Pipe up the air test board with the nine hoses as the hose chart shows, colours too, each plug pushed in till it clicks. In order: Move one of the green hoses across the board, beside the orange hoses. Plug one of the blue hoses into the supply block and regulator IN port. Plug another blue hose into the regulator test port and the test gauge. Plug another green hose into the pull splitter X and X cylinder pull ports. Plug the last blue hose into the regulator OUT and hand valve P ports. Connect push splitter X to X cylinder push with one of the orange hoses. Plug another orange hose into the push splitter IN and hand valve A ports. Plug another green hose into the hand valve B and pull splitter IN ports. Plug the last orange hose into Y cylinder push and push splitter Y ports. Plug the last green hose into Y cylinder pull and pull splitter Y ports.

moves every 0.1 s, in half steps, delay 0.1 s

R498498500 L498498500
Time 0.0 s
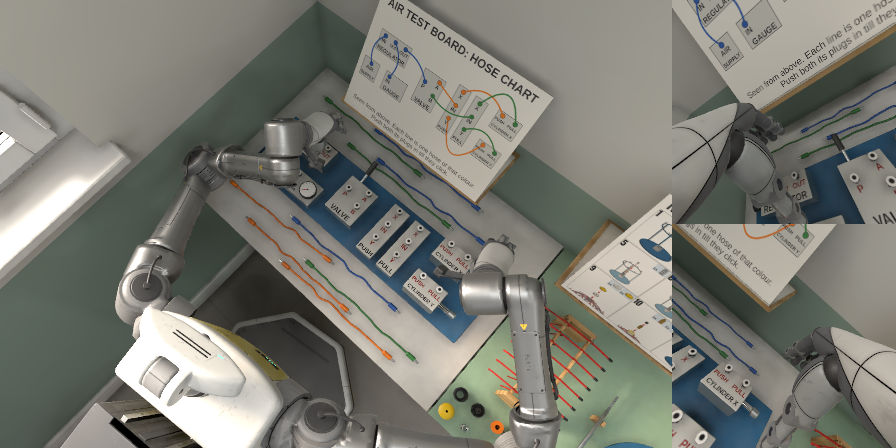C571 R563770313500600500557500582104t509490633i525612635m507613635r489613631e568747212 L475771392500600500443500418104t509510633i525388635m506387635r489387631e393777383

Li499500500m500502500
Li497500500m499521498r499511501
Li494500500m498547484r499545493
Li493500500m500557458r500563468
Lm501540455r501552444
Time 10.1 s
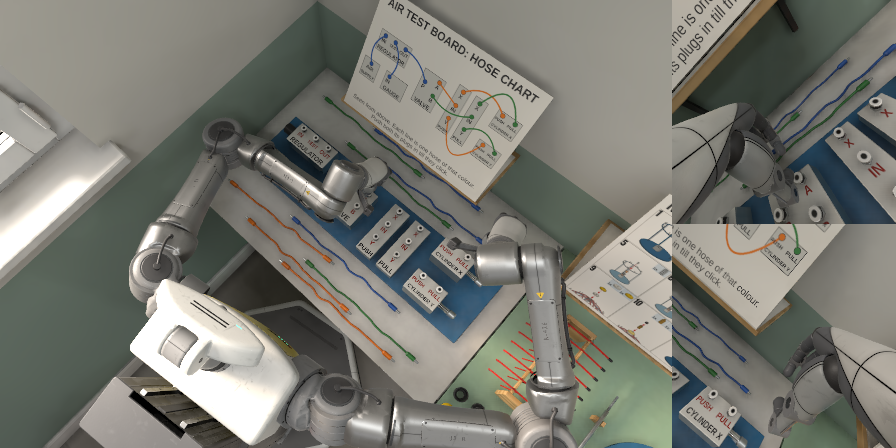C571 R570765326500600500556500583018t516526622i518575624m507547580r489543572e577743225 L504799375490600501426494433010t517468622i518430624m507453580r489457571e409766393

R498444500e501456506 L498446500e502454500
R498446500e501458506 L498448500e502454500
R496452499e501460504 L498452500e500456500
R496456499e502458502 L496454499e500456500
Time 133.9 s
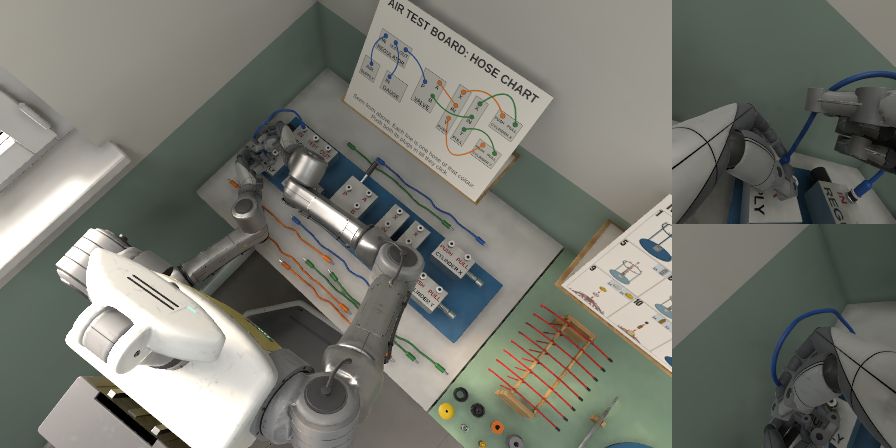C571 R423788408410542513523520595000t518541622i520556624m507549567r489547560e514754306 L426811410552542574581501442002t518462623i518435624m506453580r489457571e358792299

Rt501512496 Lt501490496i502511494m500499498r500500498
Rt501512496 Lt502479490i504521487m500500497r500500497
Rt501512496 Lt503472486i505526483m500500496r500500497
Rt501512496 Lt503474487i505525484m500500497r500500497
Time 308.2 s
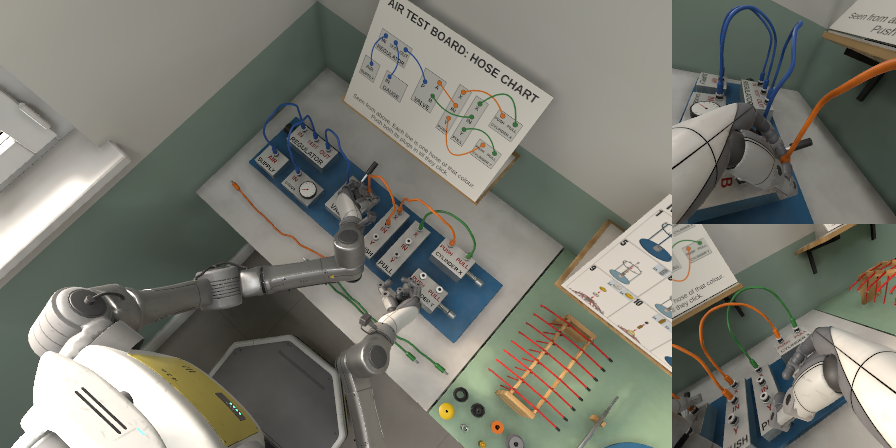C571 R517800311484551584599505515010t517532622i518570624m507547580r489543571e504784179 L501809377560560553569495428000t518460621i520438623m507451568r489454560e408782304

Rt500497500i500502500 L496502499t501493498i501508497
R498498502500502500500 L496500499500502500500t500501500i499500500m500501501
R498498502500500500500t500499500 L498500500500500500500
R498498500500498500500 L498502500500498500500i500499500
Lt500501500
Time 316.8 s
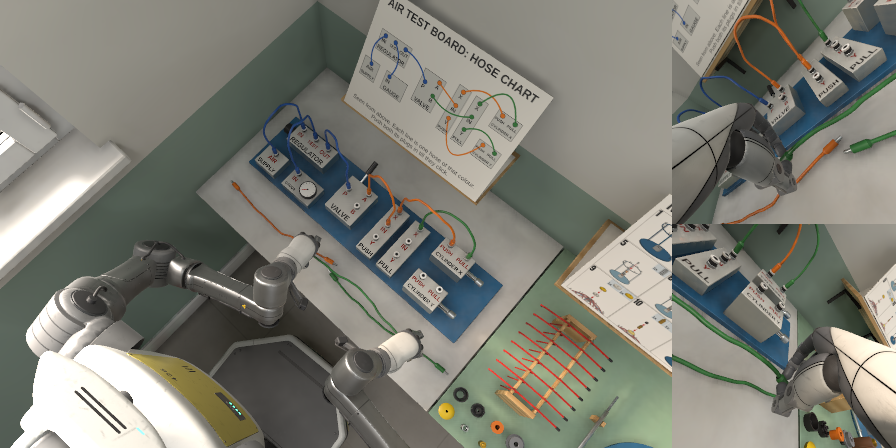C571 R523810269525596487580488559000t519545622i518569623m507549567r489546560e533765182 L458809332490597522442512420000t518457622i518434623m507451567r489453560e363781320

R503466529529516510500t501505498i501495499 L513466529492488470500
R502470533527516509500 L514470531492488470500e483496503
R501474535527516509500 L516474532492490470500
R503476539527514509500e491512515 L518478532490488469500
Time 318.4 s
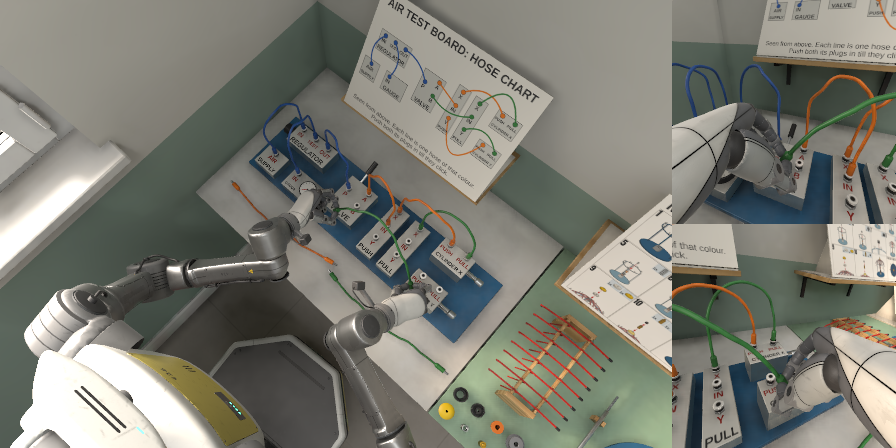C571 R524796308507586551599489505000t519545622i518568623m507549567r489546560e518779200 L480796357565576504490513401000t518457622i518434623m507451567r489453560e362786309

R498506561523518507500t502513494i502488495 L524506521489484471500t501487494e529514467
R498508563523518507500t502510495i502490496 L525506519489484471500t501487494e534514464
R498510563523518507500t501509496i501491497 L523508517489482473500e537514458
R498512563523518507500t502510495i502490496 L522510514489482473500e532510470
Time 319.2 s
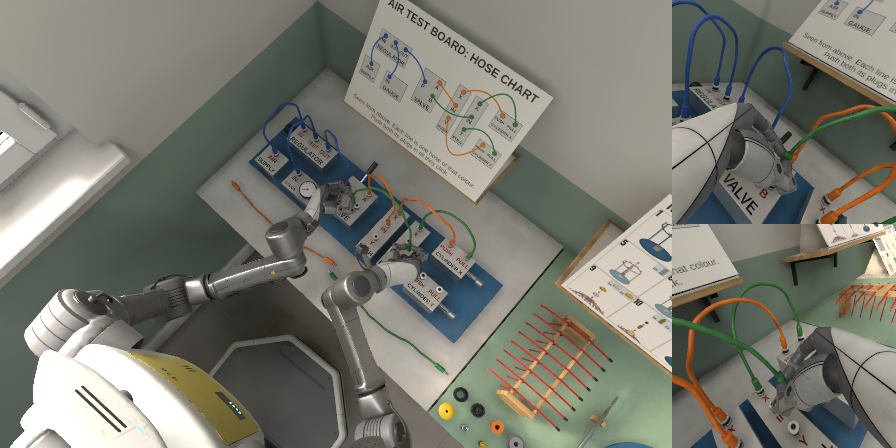C571 R524800335515567572598502478000t519545622i518568623m507549567r489546560e505784220 L490799366587548512515497401000t518457622i518434623m507451567r489453560e373791298

R501528527516510503500 L507522497494490487500t501494498i501505498e508502491
R501528516512508502500 L503522493498494489500e506502489
R498518508 L501512494499496494500e503502493
Rt501509496i501491496
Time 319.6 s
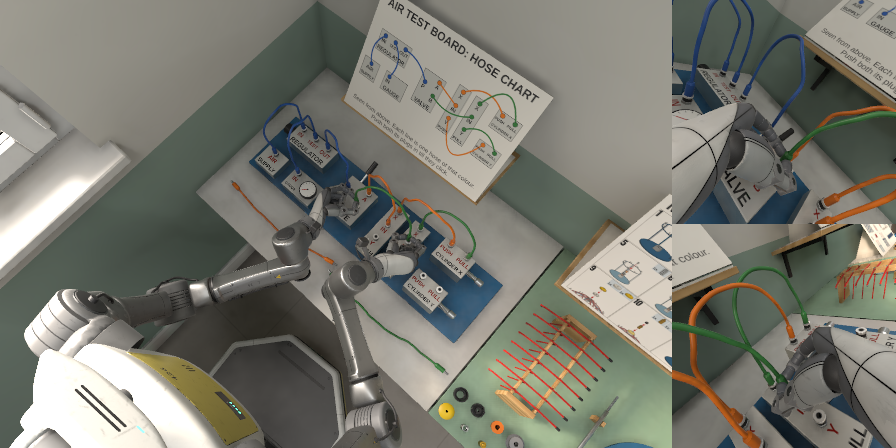C571 R525806342519560578595507471000t519545622i518568623m507549567r489546560e500785225 L492803366590540516521491403000t518457622i518433623m507451567r489453560e374791296

Rt501506498i501495498
L498498498
hold
R500498498
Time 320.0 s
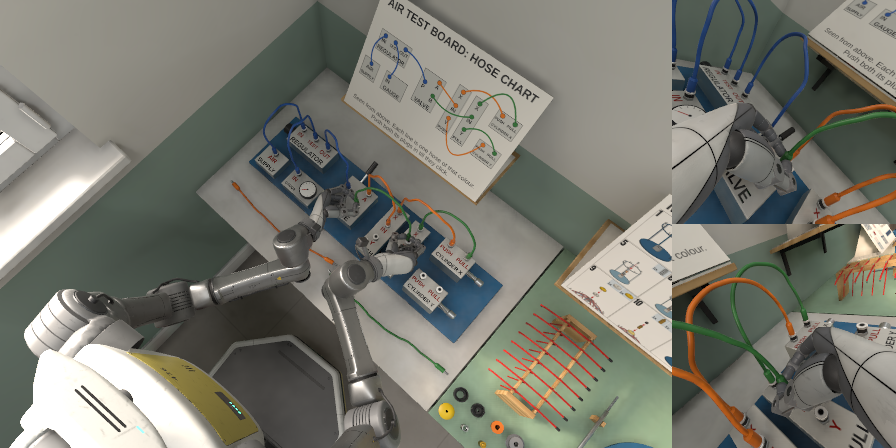C571 R525807342520559578595507471000t519545622i518568623m507549567r489546560e500785225 L492804366591539517522490403000t518457622i518433623m507451567r489453560e374792295

R503498496
L500498498
hold
hold
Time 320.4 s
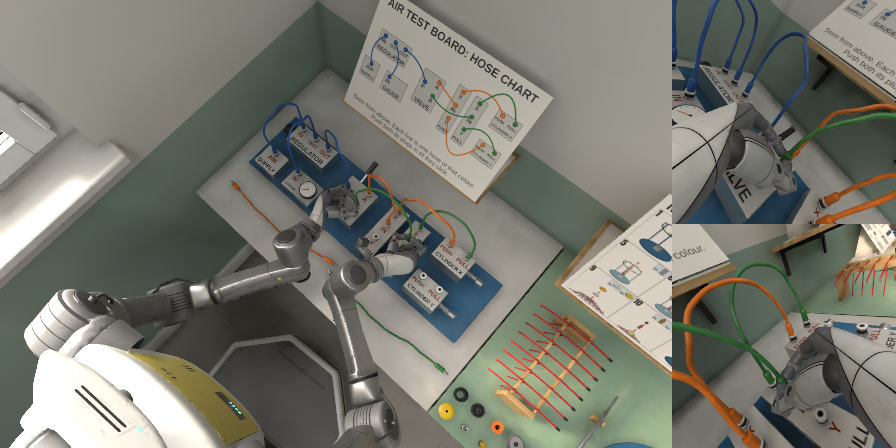C571 R525807342520559578595507471000t519545622i518568623m507549567r489546560e500785225 L492804366591539517522490403000t518457622i518433623m507451567r489453560e374792295

hold
R501504496510500492500 L500500500502500511500
R503508494519500485500 L500502500506500522500e501490537
R503512494514500489500t501507497i501494498 L500504500505500517500t501493497i501506498e496488542
R500510498507500495500t501506497 L500508500t501494497
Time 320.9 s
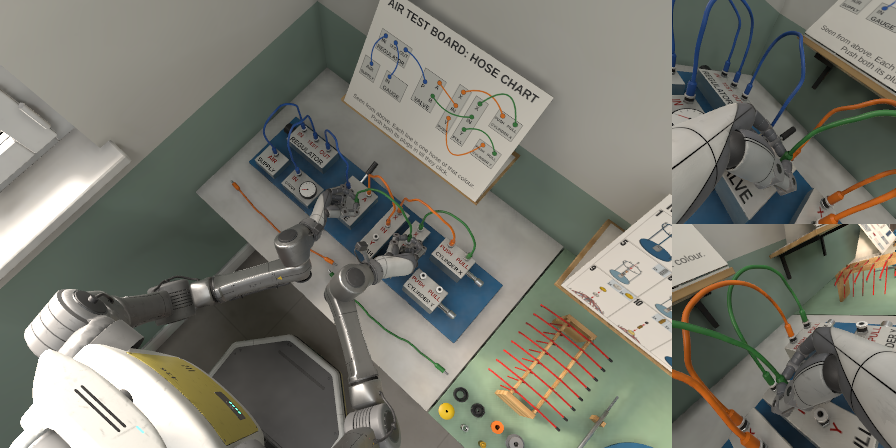C571 R526807342523553581596504471000t519545622i518568623m507549567r489546560e500785223 L492805366588545518523494403000t518457622i518433623m507451567r489453560e375791298

R498508500 L498510500e497496514
R498508500 L498508498t501494498
R498508498 L498508500
R498508498i501495498 L500508498
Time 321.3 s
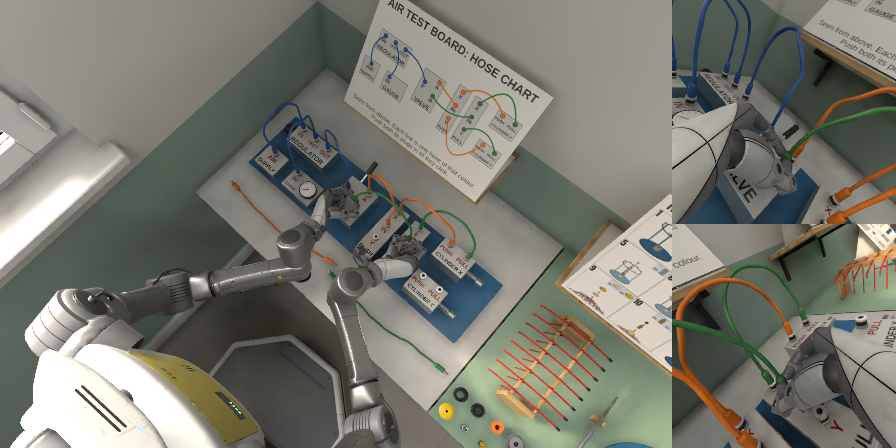C571 R526809342524550583596503471000t519545622i518568623m507549567r489546560e499785222 L492807366586547518523495403000t518457622i518433623m507451567r489453560e374790302

R500506498t502507497i501493497 L500506498
Rt502509497i501492497 Lt501492497i501508497
Rt502510496i501491497 Lt501491496i501509496
Rt502512495i502490496 Lt502489496i502510496
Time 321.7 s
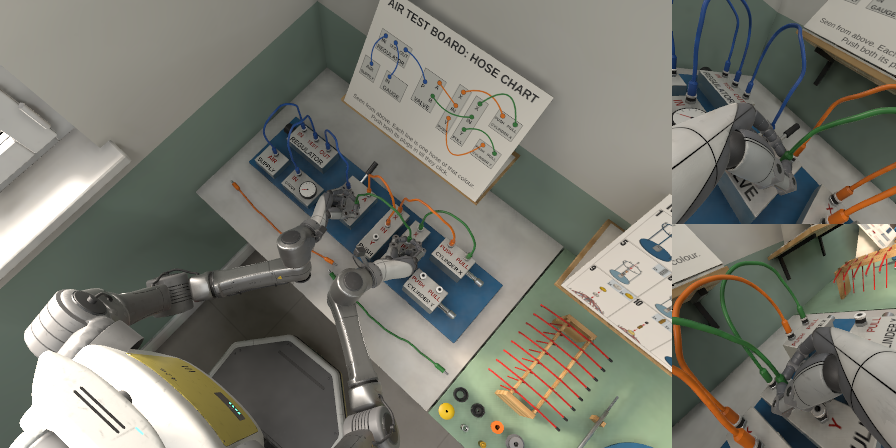C571 R526811342524550583596503471000t519545622i518568623m507549567r489546560e499786222 L492808366586547518523495403000t518457622i519434623m507451567r489453560e374790301

Rt502513494i502489495 Lt502488495i502512495
Rt502510495i502491496 Lt501490496i501509496
Rt500503499i500497499 Lt500497499i500503499
R500500498500498500500t500499500i499500500 Lt500501500i500499500
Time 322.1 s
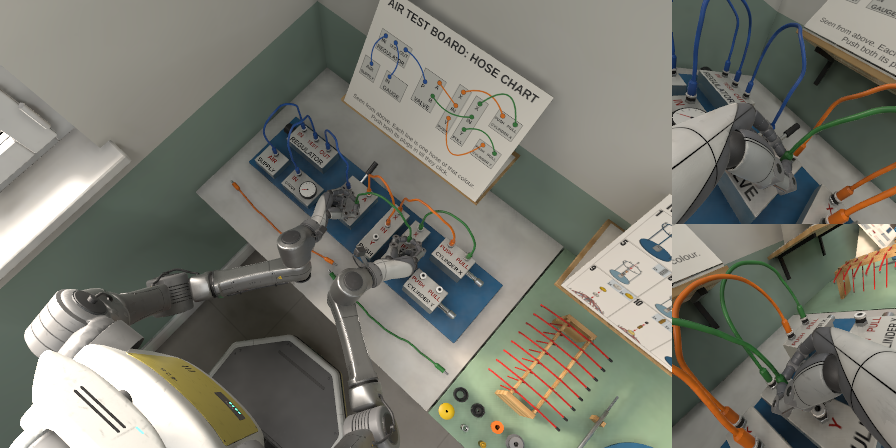C571 R526811342524550583596503471000t519545622i518568623m507549567r489546560e499786222 L492808366586547518523495403000t518457622i518434623m507451567r489453560e374790301

Ri500501500
R500498500500500502500t500499500i500501500 Lt500501500i500499500
R504494503493502505500t500499500i500502500 L502494502499500504500t500501500i500499500
R505490505488500508500t499497500i499503500 L503490505498502510500t500503500i500497500
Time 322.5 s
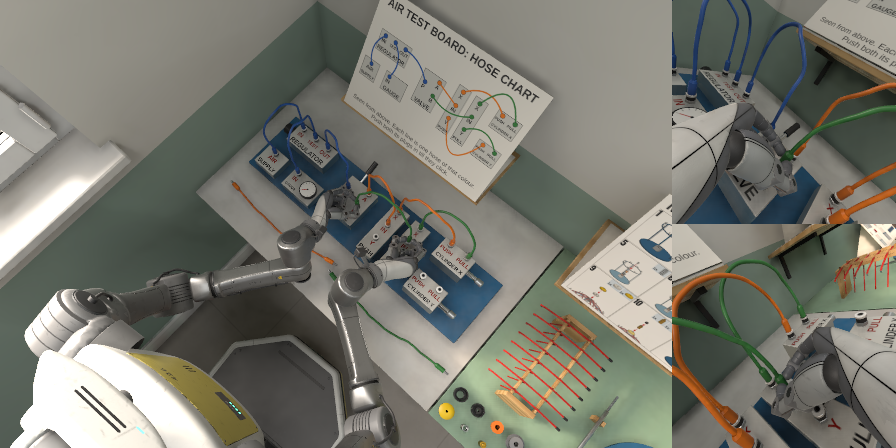C571 R526811342523551583596503472000t518543622i518569623m507549567r489546560e499786222 L492808366586547518523495403000t518458622i518432623m507451567r489453560e374790301

R504490503t499496500i499503500 L504490503t499504500
R502494500i500501500
Rm500500501 Li500501500
Rt499496500i500499500m500499506r500498505 Lt500504500m500501505r500502505
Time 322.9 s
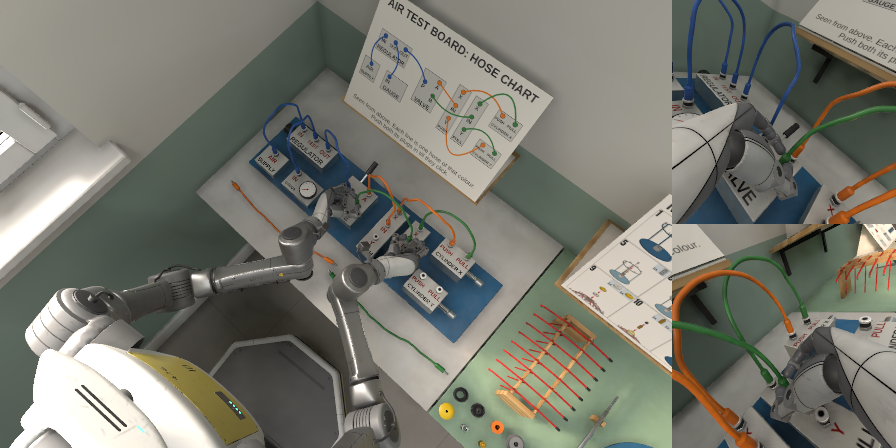C571 R527810342521556580596505471005t518539622i518572623m507549567r489546560e500785223 L493807367584551517522495403006t518462622i518429623m507451567r489453560e375789303

Rt499494500i500498501r500499506 Lt499504500i500502500m500502508r500503507
Rm500500506r500499506 Li500502500m500501509r500503507
Ri500498500m500500506r500499506 Lm500500506r500501506
Ri500498500m500499506 Lm500500502
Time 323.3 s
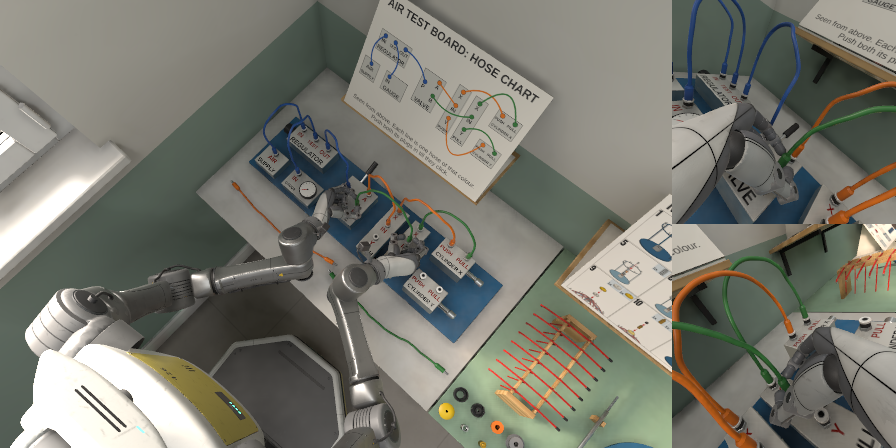C571 R527810342521556580596505471009t517534622i518570624m507548574r489545566e500785223 L493807367584551517522495403008t517466622i518431623m507453575r489456567e375789303

R496498497m500500502r500499503 Lm500500502r500500503
Rm500500502 Lm500500502
Lm500500502
R500498500 Lm500500502
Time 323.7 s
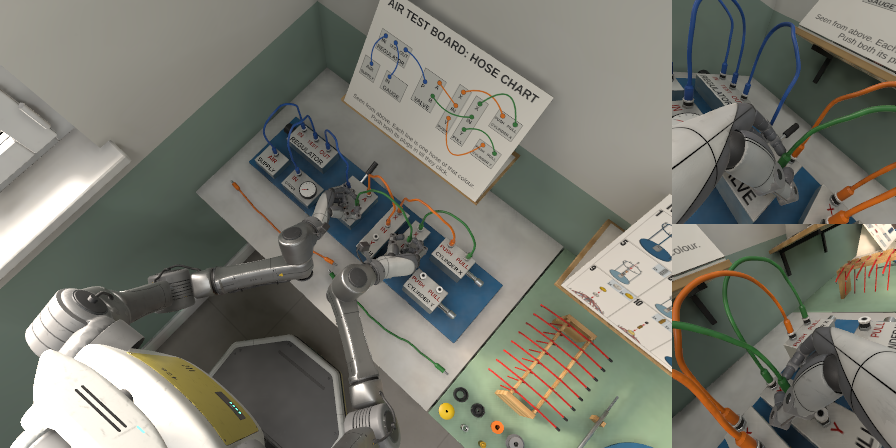C571 R526810342521556580596505471009t517533622i518569624m507547578r489543571e499785223 L493807367584551517522495403008t517466622i518432623m507453579r489457571e375789303

hold
Rt501504500i501496500 L498498500500498500500t501496500i500503500
Rt501505500i501494500 Lt501495500i500504500
Rt501505500 Lt501495500i500505500
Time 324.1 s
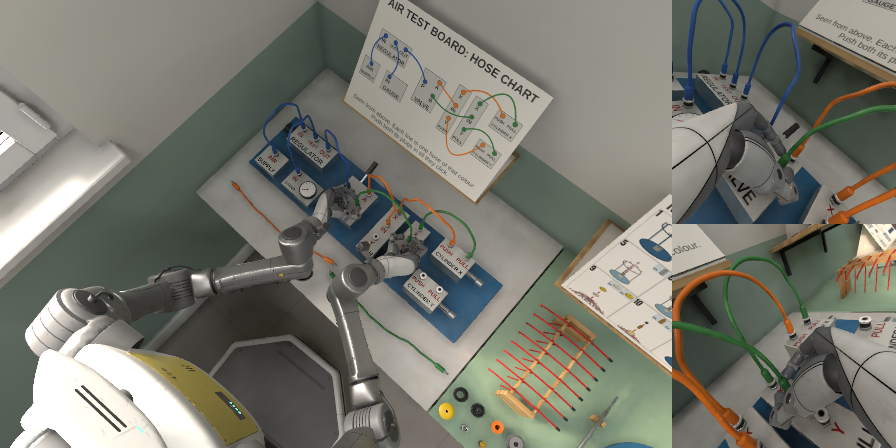C571 R526810342521556580596505471007t517534622i518568624m507547580r489543571e499785224 L493807367584551517523495403007t517466622i518432623m507453580r489457571e375789303

Rt501505500i500500499 Lt501495500i501505500
Rt501505500 Lt500498500i500499500
Rt500505498i501493497 L500498498t501490496i502510495m500500498r500500499
R498504498t501514493i503481491m500500497r500501498 L500502498t502480490i504520488m500500496r500500497
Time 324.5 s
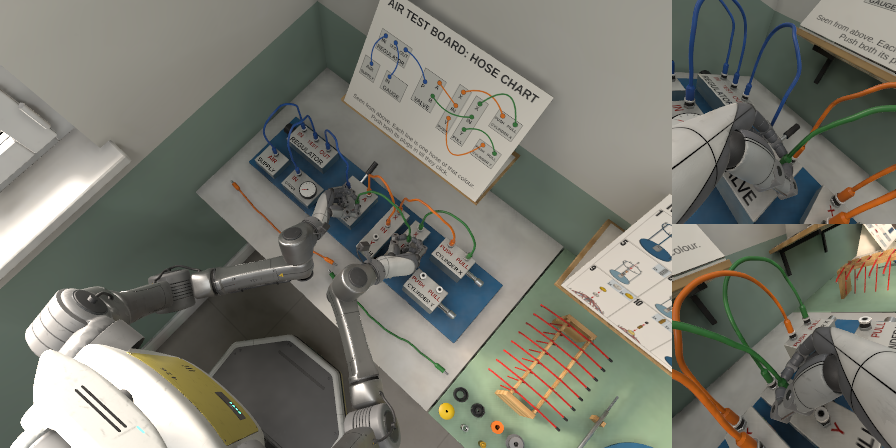C571 R526810342521556580596505471001t518540623i519567624m507547580r489543571e499785223 L493807367584551517523495403001t518461623i519435624m507453580r489457571e375789303

R498510498t502523488i505473484r500500497 L500510498t503473486i505527483
R498516498t503526486i506473483m500500496r500500497 L498516498t503474487i505525484m500500497r500500497
R498520500t503526488m500500497r500500497 L498520498t503474487m500500497r500500497
R498522500t502526488i505474484m500500497r500500497 L498522500t503474487m500500497r500500497
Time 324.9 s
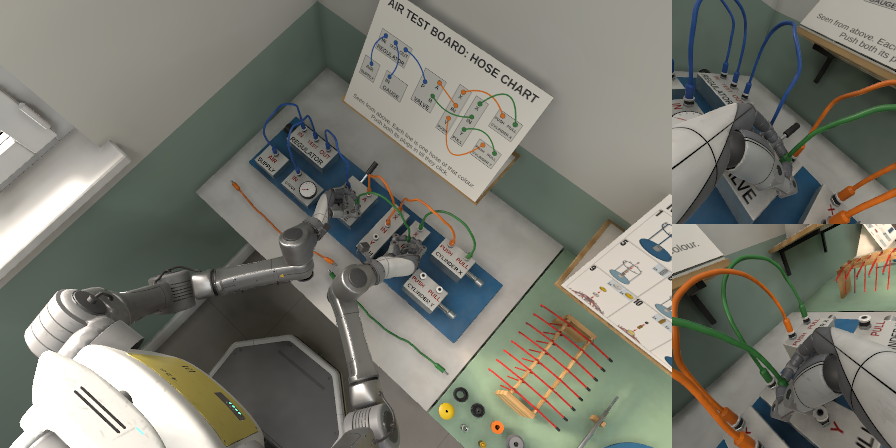C571 R526810342521555581596505471000t518541621i519563623m507547577r489544568e499785223 L493808367584551518523495403000t518459621i519437623m507453577r489457569e375789303

Rt502525488m500500497r500500497 L500520500498500502500t503474488m500500497r500500497
R500516500t502525488m500500497r500501497 Lt503474488i504525485m500500497r500499497
Rt502525488m500500497r500501497 L498512500t503474488m500500497r500499497
R498510498t502525488m500500497r500501497 L500508500t503474488m500500497r500499497
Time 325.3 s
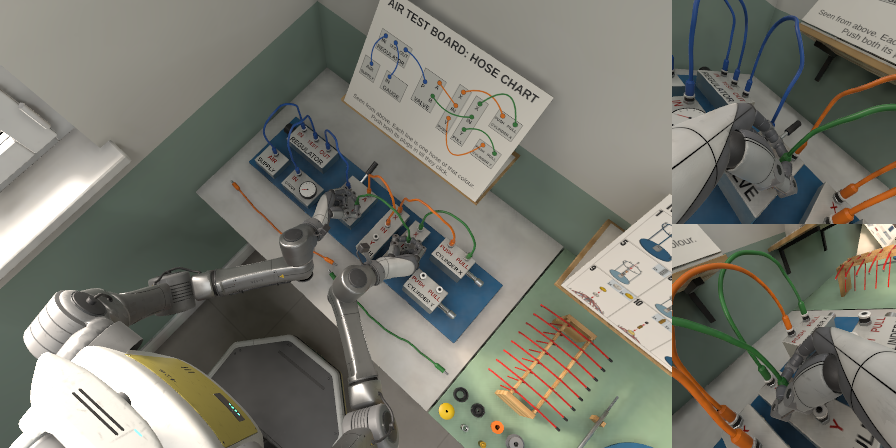C571 R526812342521555581596505471000t518541621i519564623m507547572r489544564e499785224 L493809367584551517523495403000t518459621i520437623m507453572r489456564e376789302

R498504498t502525488m500500497e506498501 L500504500t503474488m500499497
R498502498t502525488m500501498r500501498 L500502500t503474488r500499498
Rt502525488m500501498 Lt503474488m500499499r500498499
Rt502525488r500502499 L498502498t503474488m500499499
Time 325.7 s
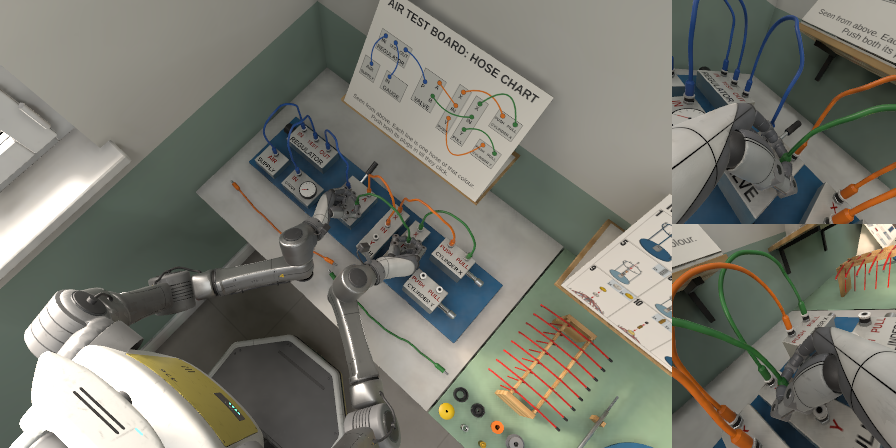C571 R527812342521556580596505471000t518541621i519564623m507548569r489545561e500785224 L493809367584551517523495403000t518459621i520437623m507452568r489455561e375789302

Rt502525488 Lt503474487
Rt502525488 Lt503474487
R498502498t501513495i502485493 Lt501486494i502514493
R498500498500502500500t500500499i500499500r500499500 L498502500500502500500t500501500i500501500
Rt500499500i501500500 Li500499500
R498502500500498502500i501501500 L500502498500498500500
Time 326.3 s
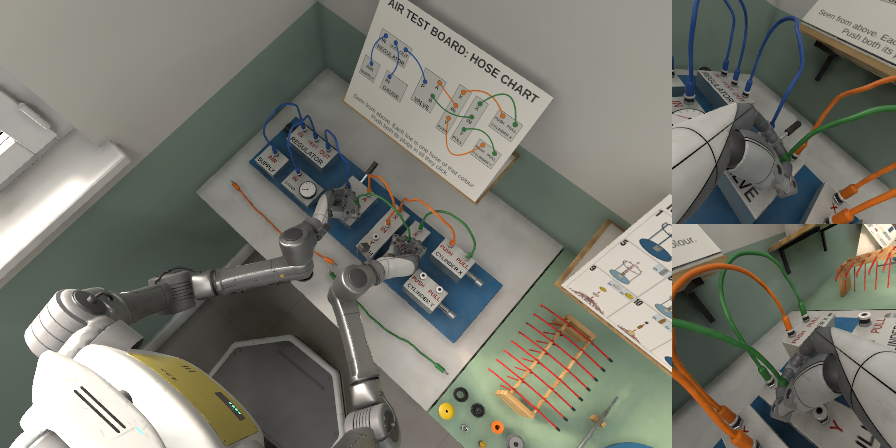C571 R527812342522556580596505471000t518540621i519564623m507548568r489547560e500785224 L493809367584551517522495403000t518460621i519436623m507451568r489453560e375789303

Rt500499500 Lt500500499i500499500
R498500500500500500500i500500499 L500498498t500501500
R496492491498500498500t499495500i499504499m500500501r500500501 L491490494502502502500t499505500i500496500m500501501
R492480476494496497500t499494501i498505500m500499506r500498505 L476476485502504509500t499508501i499494500m500501506r500502505e475496512
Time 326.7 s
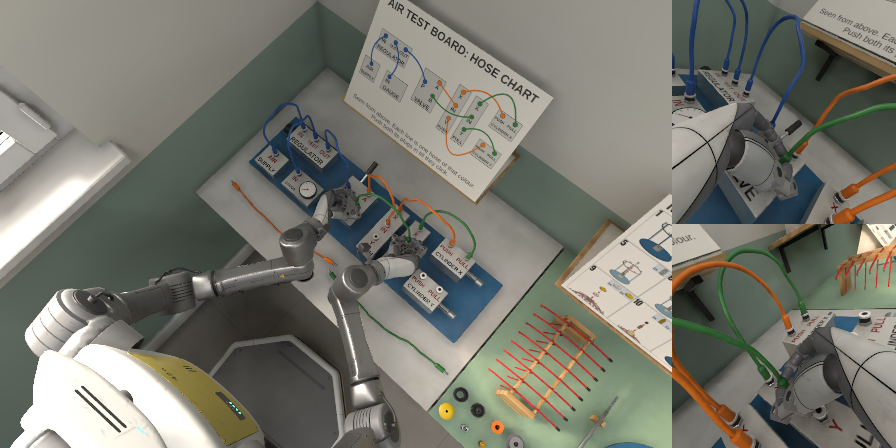C571 R526812342521556580596506471002t518539621i519566623m507548568r489546560e500785223 L493810367584551517523495403003t518461621i519434623m507451568r489453560e375790302

R490468457491494494500i498504500m500498508r500499506 L458462476503502515500t499506501m500502508r500503507e463496513
R488460445487492491500t499497501i499501501m500499508r500499506 L443454469504500521500i499499500m500501508r500503507e461496513
R487460440484492489500m499500506r500499506 L435456469505498527500m500500506r500501506e466496510
R486462444484490487500i500499500 L434460475504494533500m500500504e477494512
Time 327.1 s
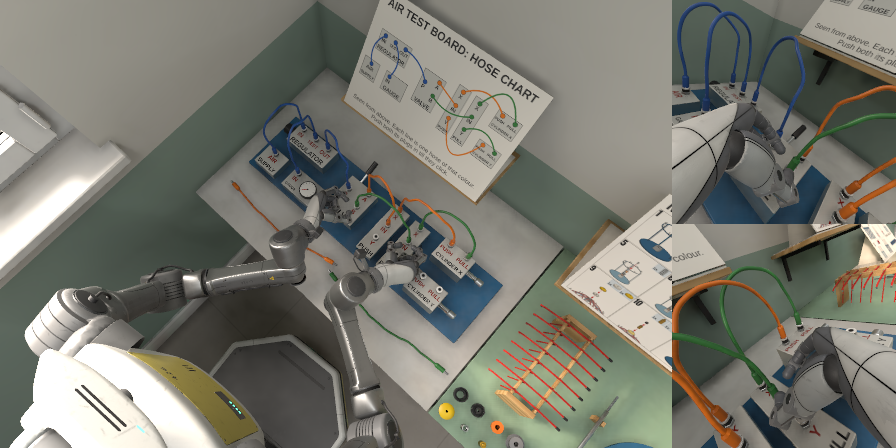C571 R524807335520560577597500475010t517533622i518571623m507546576r489545566e502786217 L485803363579559518522499403011t517468622i518429623m507453576r489457567e368789304

R486468448485490485500m500500502r500499503 L436464482503492535500
R484474454485492485500m500500502 L440470486501492537500
R484476458484492487500e514496478 L443474489501492537500m500499501
R481480462484492487500e516494483 L444476493501492537500
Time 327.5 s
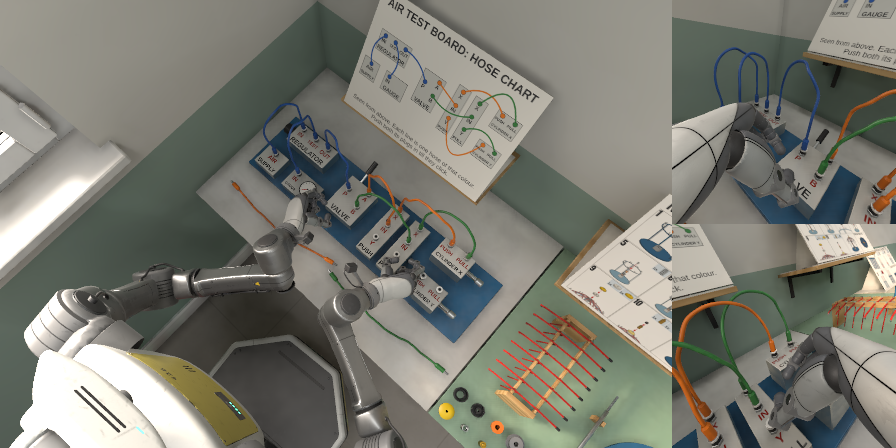C571 R522800324521567572598488482010t517532622i518570624m507546579r489543571e505786209 L471797359562575522526507404011t517468622i518429623m507454579r489457571e365788305

R482482466484492487500e515494487 L446480496499494536500
R479484470482492486500 L447482498497494538500
R479484471482492486500 L449484502497494538500
R476486475482492486500 L452484505495494538500
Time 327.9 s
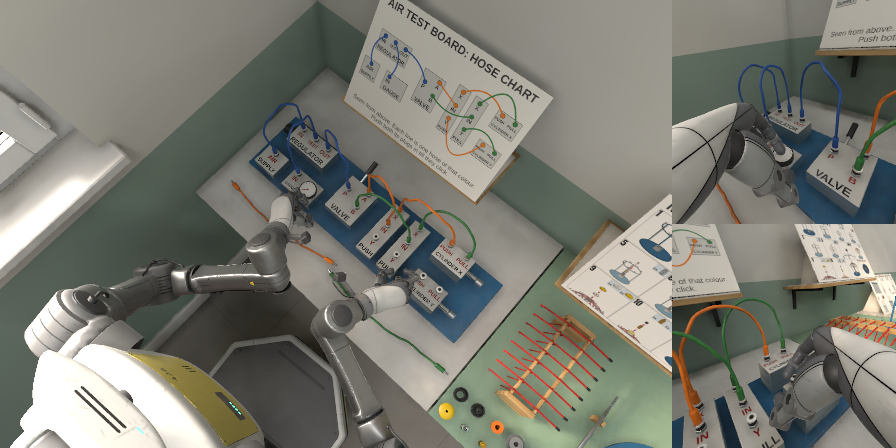C571 R518797316524572565597477490010t517532622i518570624m507546580r489543571e508785205 L459793358541588524528513405011t517468622i518429623m507453580r489457571e366787308

R476488479482492488500 L452486507495496538500
R473488482482492488500 L453486509493498537500e522494514
R470488484480492488500 L455488514493500535500e524498503
R468490488478492488500 L454490516491500535500e528504491
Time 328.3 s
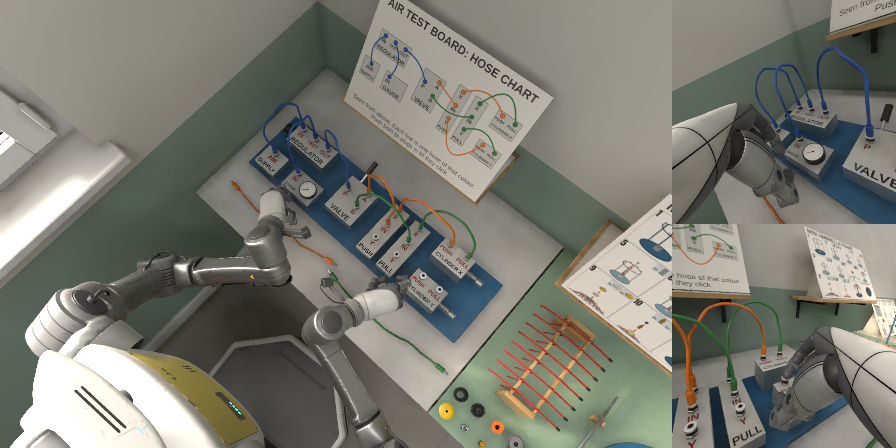C571 R513795311527578556595468499010t517532622i518570624m507546580r489543571e508784205 L448791359516596522527517405011t517468622i518429623m507453580r489457571e369785312

R465494493478492490500 L456492518491502537500e533510476
R462494497476490489500e477508522 L457494520489506535500e539514465
R461494501476490489500e459516521 L457496522489508535500e537512468
R456498504475488491500e451520521 L457498524488510532500e528506481
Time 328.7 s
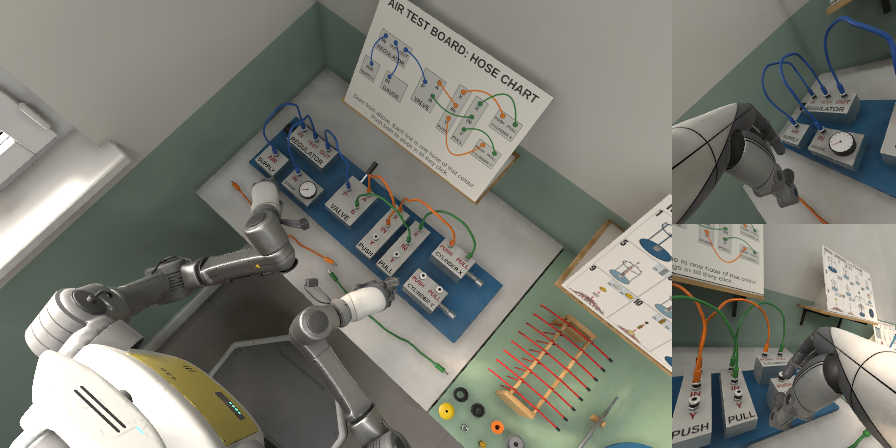C571 R506794309531584545591461511010t517532622i518570624m507546580r489543571e506785209 L438790363493599515520516403011t517468622i518429623m507453580r489457571e375787308

R456500508473488491500e448516525 L458500527488514532500e515500497
R455504512471488490500e448514529 L460502529488516530500e502496511
R454506516471486490500e454510536 L461502531488520528500e491494515
R451508519471486492500e467502543 L461504533489522524500e488496512
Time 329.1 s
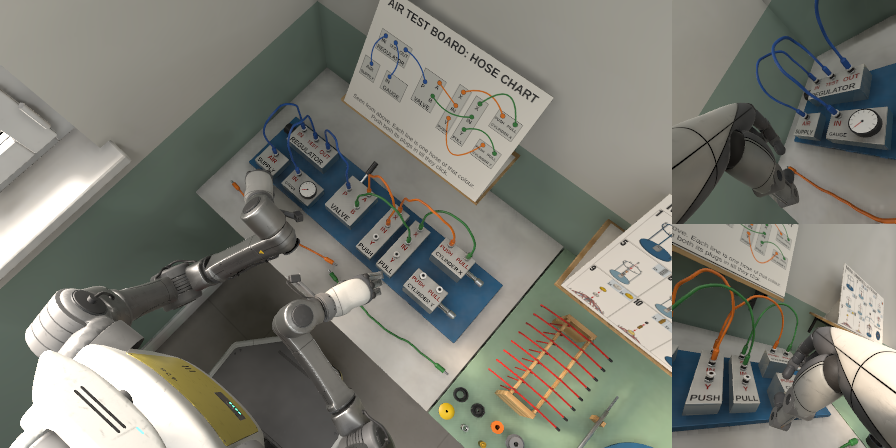C571 R498794310534589531587458527010t517532622i518570624m507546580r489543571e495788214 L429790368472596507508510401011t517469622i518429623m507453580r489457571e378788306

R453510523471484494500e478496549 L461506531490524522500e485500503
R454514526470484496500e482492551 L462510529490528518500e480502498
R456518528470484496500 L462512529491530515500e475504491
R458520528470482496500 L462514529494532511500e463504493
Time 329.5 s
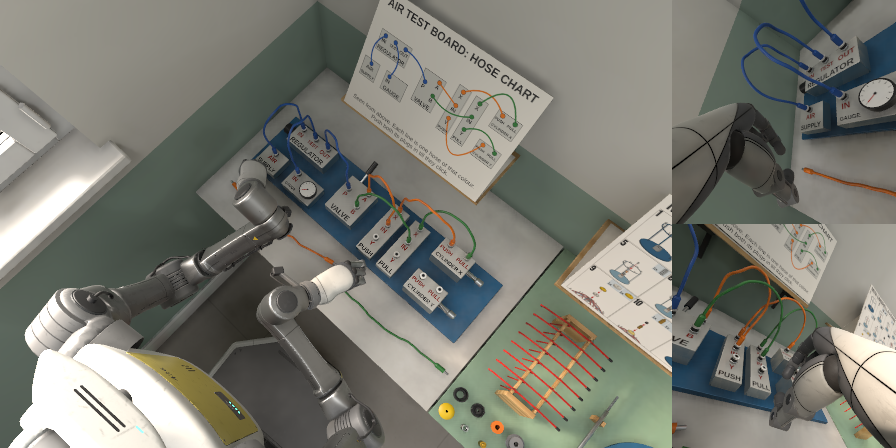C571 R488797315536592515581461544010t517532622i518570624m507546580r489543571e490788223 L420791375457590506490501401011t517469622i518429623m507453580r489457571e375788307

R462522529470482498500 L462518527497534507500
R466526530469482500500 L463520523497536504500
R470530531471482501500 L463522521500536500500
R472532529473480501500 L466526520501536496500
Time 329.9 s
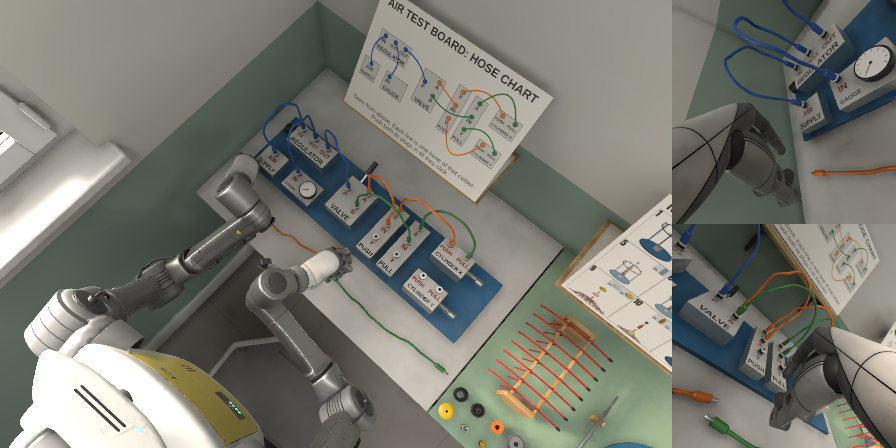C571 R480802320537593499574471561010t517532622i518570624m507546580r489543571e486786233 L412795382454588512466495406011t517469622i518429623m507453580r489457571e365788306

R476534528475480501500 L466532518501534496500
R478536528475480501500 L468538516501534494500
R481540527475482501500 L469546514503534493500
R481542523477482502500e502482533 L471556513505532493500
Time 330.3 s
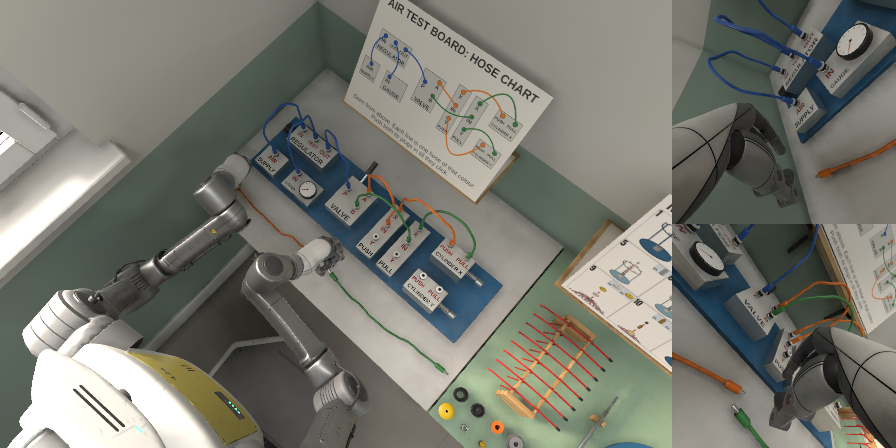C571 R475809326538591486564485575010t517532622i518570624m507546580r489543571e483784240 L406802387460588523444496417011t517469622i518430623m507453580r489457571e348786304

R486540518482482500500e518478534 L476562510505528495500
R491538513484486499500e524478531 L482564507503522496500
R497532507488490500500e517484526 L489560504502516498500
R497524504492494500500 L494550501504508501500
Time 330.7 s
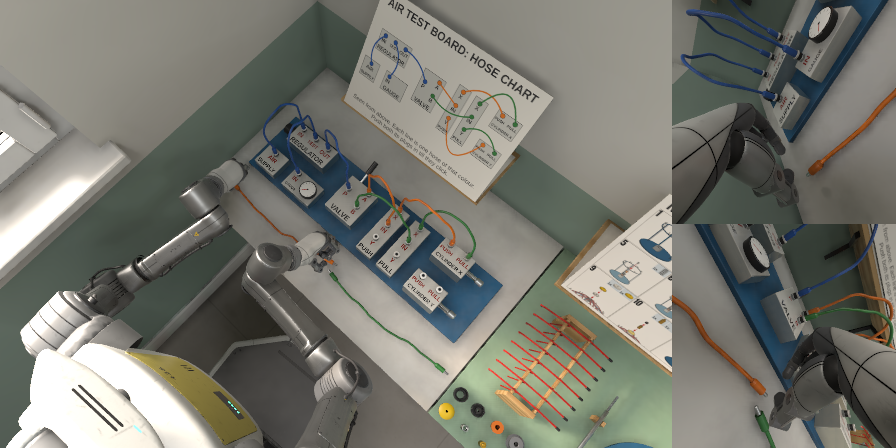C571 R472818331541588477555497584010t517532622i518570624m507546580r489543571e485780247 L401814390468589533428500430011t517469622i518430623m507453580r489457571e335783299

R498514500496496501500 L498532498504504503500
R498506498 L501514496
hold
hold
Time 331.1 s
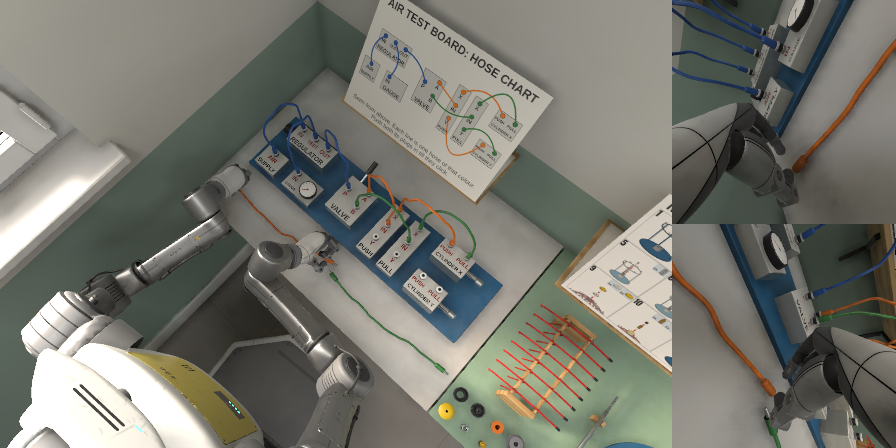C571 R471822331542587474552500586010t517532622i518570624m507546580r489543571e485779249 L400822390468588536425500433011t517469622i518430623m507453580r489457571e334784297

hold
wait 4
R500508498e503496505 L503508496
R500520498502502500500e505494507 L503518496500502500500
R502526498502504500500e504492509 L501524496
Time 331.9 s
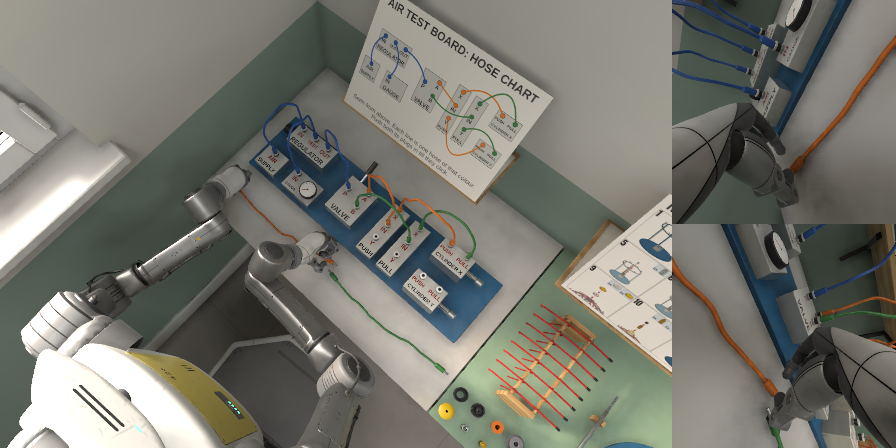C571 R471823331542587474552500585010t517532622i518570624m507546580r489543571e486779249 L400823390468588536425500433011t517469622i518430623m507453580r489457571e334784297

R502524498500504500500e502494511 L498524498
R500518500500502500500e498496508 L500520498
R500512500e497500504 L500514498
R500506498e498500502 L500506498
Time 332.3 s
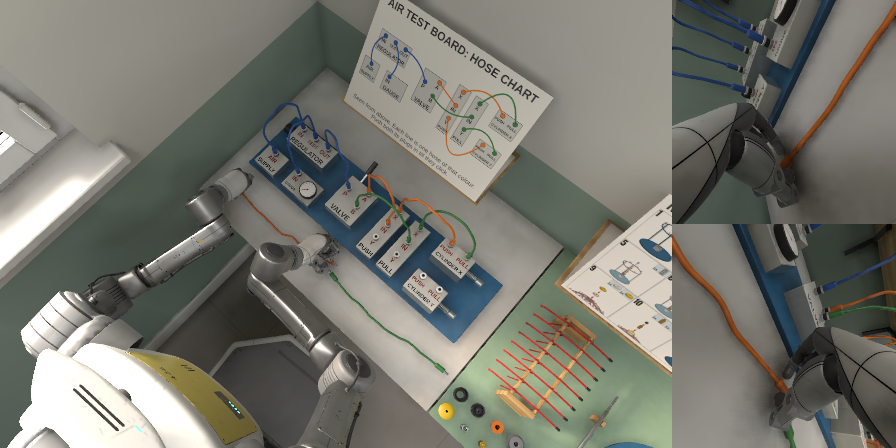C571 R472828332542587473554500584010t517532622i518570624m507546580r489543571e486778250 L400828390468588536425500434011t517469622i518430623m507453580r489457571e335784296

hold
Rt500499500
Li500501501
Rt500502500i500499501 Lt500498500
Rt501505500i501496501 Lt501495500i501504501
R499506496 L501506496
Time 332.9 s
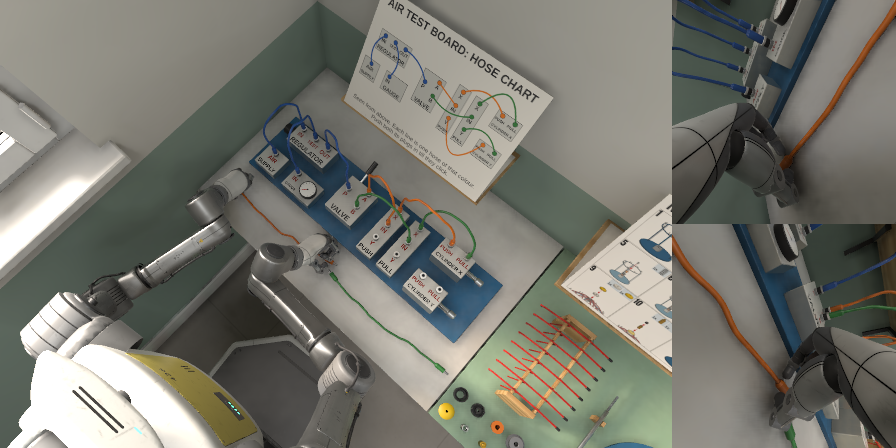C571 R472828332542587474554499584009t517533622i518570623m507546580r489543571e486778250 L400828390469588536425500434010t517468622i518430623m507453580r489457571e335785295

R501508496t501505500i501495500 Lt501495500i501505500
Rt501505500i501495500 L499508496t501495500i501505500
Rt501505500 Lt501495500
Rt501505500i501495500 Lt501495500i501505500
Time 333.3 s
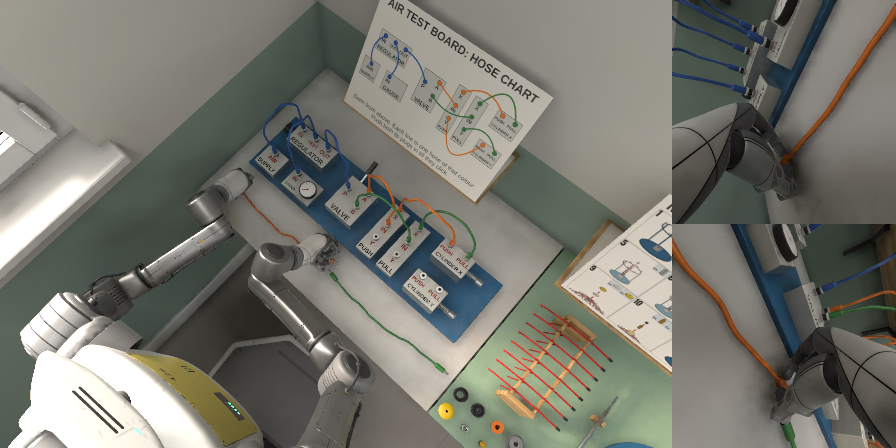C571 R472828332542587474554499584002t518539622i518569624m507546580r489543571e486778250 L401828391469588537425501434002t518461622i518433624m507453580r489457571e336785295

Rt501505500 Lt501495500
Rt501505500i501495500 Lt500499500i500501500
R499508494t500502499i501496499 Lt500495498i501506497m500500499r500500499
R499500494t500506497i501491496m500500498r500501498 L497500495t501491496i502511495m500500496r500500497
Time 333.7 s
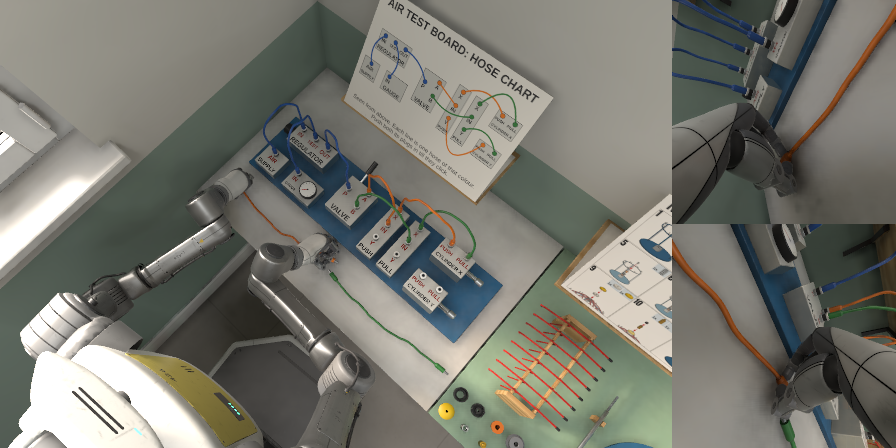C571 R472828332542587475554499584000t518543623i518569624m507546580r489543571e486778250 L401828390469588537425501434000t518459622i518433624m507453580r489457571e336785295

R501488494500502502500t501511495i503486494m500500496r500500497 L499488496498500500500t501488495i503514494
R503476493506504503500t501512495i503486494r500500497 L503474496497498495500t501488495m500500497r500500497
R508466491511508504500t501509497i502491497m500500497r500500497 L511462496496496489500t500492497i501508497m500500497r500500497
R517460485517510507500t500505498i500495498m500500497r500500497 L520460492493494484500t500495498i500505498m500500497r500500497
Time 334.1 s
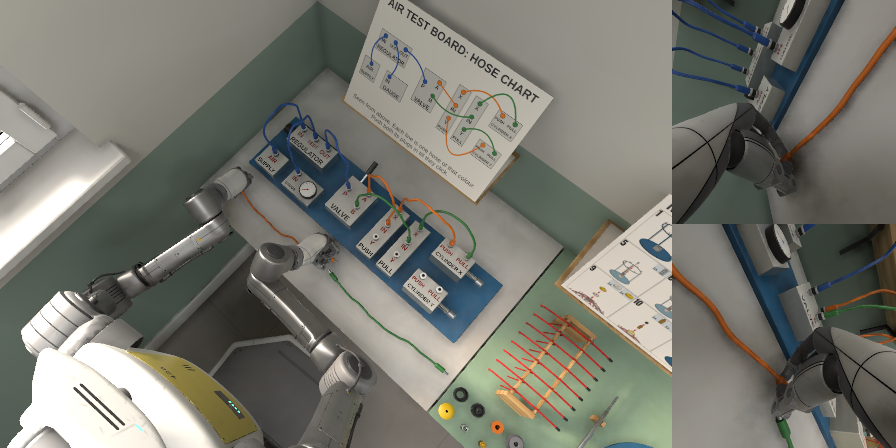C571 R472825331540588476555498583000t518543622i519566623m507547576r489543568e487778249 L401826390470589534425501433000t518458622i520435623m507453576r489457567e335784296

R526458483520512510500t500506498i500494498m500500497r500500497 L531460490490492480500t500495498m500500497r500500497
R533460478524514513500t501507497i501492497m500500497r500501497 L539462489488490475500t500495498m500500497r500499497
R537462477526516513500t501509496i502491496m500500497r500501497e535510458 L545464486487490473500m500500497r500499497
R544464474528518512500t501510495i502490495m500500497r500501497e537508454 L550466485487490473500
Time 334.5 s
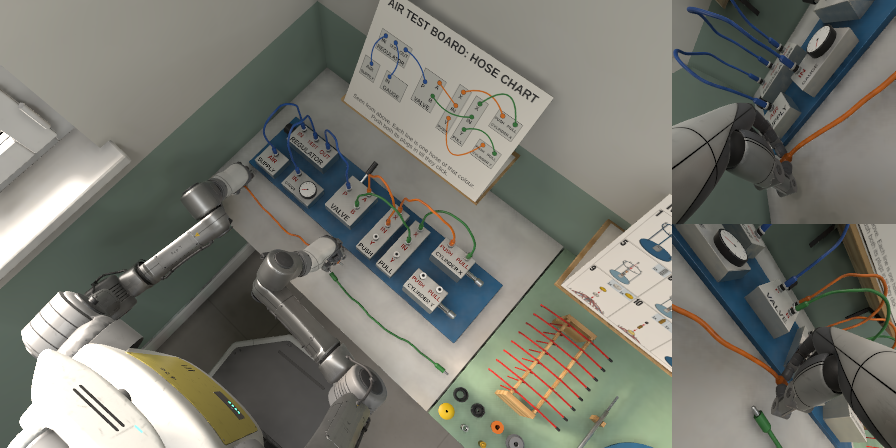C571 R477817328531594487563490577000t518543622i519566624m507547572r489544564e492780243 L408818388483595527430507429000t518459622i519435623m507453572r489456563e337785297

R546464474526518511500t501512495i501488495m500500497 L552466484487490473500m500500497r500499498
R546466472526518513500t501513494i501487494m500501498r500501498 L552468482487490473500
R546468472526516513500t501513494m500501498 L555468480487488471500
R546470472528516512500t501513494m500501499r500502499 L559470479487488471500m500499499r499498499
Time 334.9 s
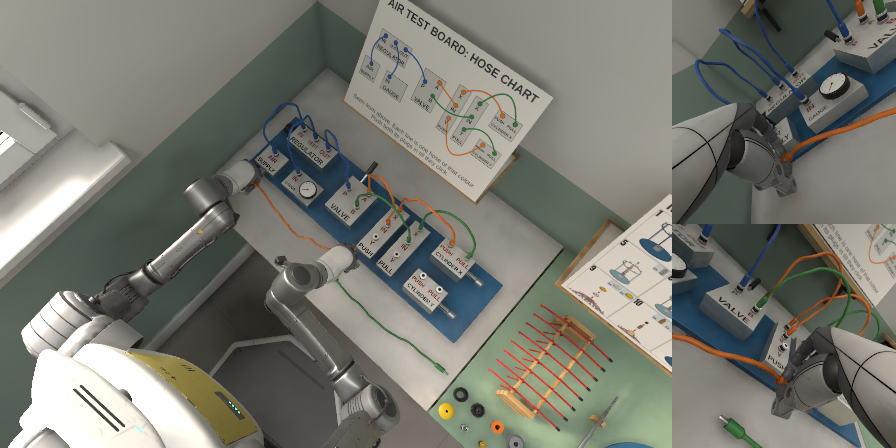C571 R486810324520598502574483566000t518543622i518566623m507547569r489545561e499782232 L419812385501599517438513423000t518459622i519435623m507452568r489455561e344787296

R546472472528516512500t501513494m500501499 L559472477487490471500
R544474472526518513500t501513494e520506447 L562474475487490471500
R544476474526518513500t501513494e520504449 L562474473485490473500
R541478475526516513500t501511495i502489495 L565474472485490473500
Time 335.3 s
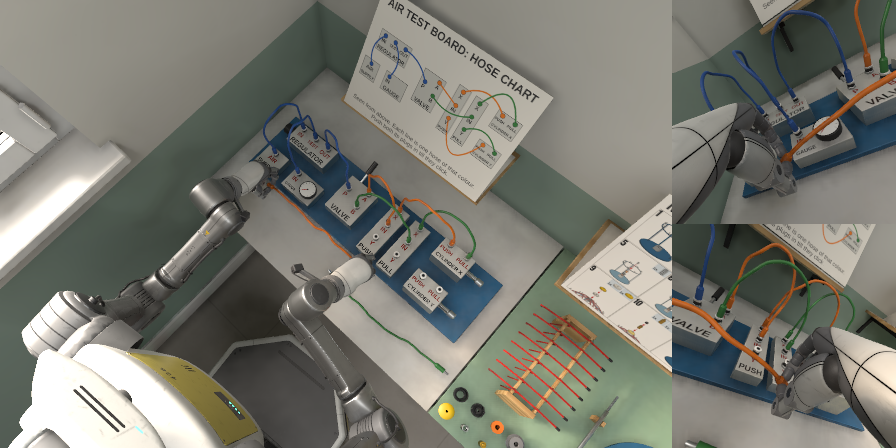C571 R494805320513598517581479555000t518543622i518566623m507548568r489547560e503784220 L431807380518598509446517418000t518459622i519435623m507452568r488453560e354790293

R541482475526516513500t501507497i501494497 L565476470485488473500e539508487
R539484475526516513500t501506498i501495498 L568478466487488473500e520502500
R541484477528518514500 L570480465487488473500t501494498e509500508
R538486481528518514500 L570482463485490475500t501492497i501507497e508500510
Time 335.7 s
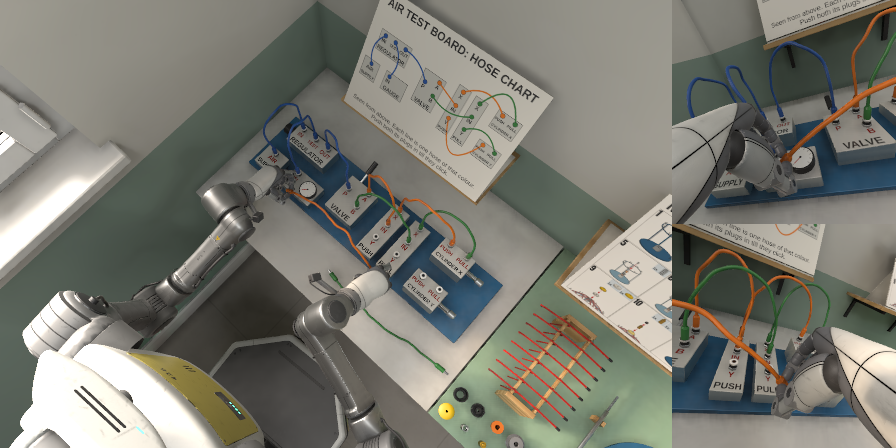C571 R503801315506593536590479539000t518543622i518567623m507548568r489547560e505785209 L448802373538592500458518411000t518459622i519435623m507452568r488453560e362792291

R538488481528516514500i501494498 L572484463485490475500t501491497i501508497e511498508
R540490483526516513500 L575486460485488475500t501490496i502509496e508498510
R540490485526518513500 L574490457485488475500t501488495i502511495e516500503
R539490487526518513500 L574494455485490475500t501487495i502512495e520502502
